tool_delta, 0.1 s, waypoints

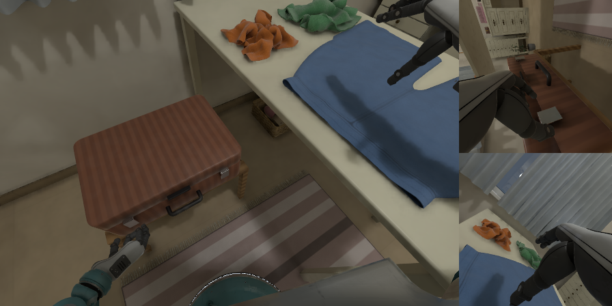R 305 203 361, -14 82 56, -20 -58 79, 96, tips 15 -12 123, 21 106 124, 4 106 125. L -291 605 94, -40 63 67, -86 0 -51, 41, tips 15 -8 125, 15 -85 125, 6 -43 75. Base. Head -14 58. Camera 1126, 0 85 53, 100 0 0

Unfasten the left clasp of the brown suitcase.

R500499501501500500500 L504498517500501500493t500493500i500507500m501500500 B500500500 E501500
